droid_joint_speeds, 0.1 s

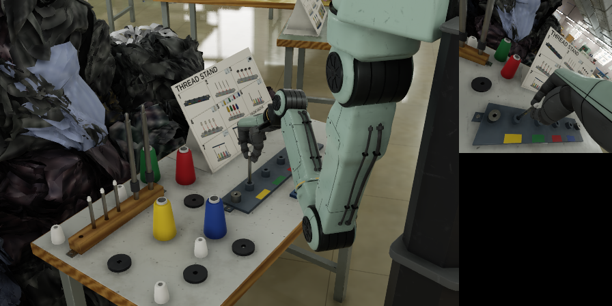R joints 35 8 115 14 -82 -18, 555 -240 889, 9 -2 -100, 97 -23 10, 0, tips 13 43 148, 22 67 150, 8 54 76, -13 52 67. Torso joints 638. Camera -336 761 1695, 60 -62 -51, -72 -69 -1

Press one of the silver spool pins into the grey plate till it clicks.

[-0.06, 0.09, 0.18, -0.04, -0.25, 0.11, 1.00, -0.001, -0.026, 0.004, -0.007, 0.027, 0.001, 0.000, 0.000, 0.000, 0.000, 0.000, 0.000, 0.000]
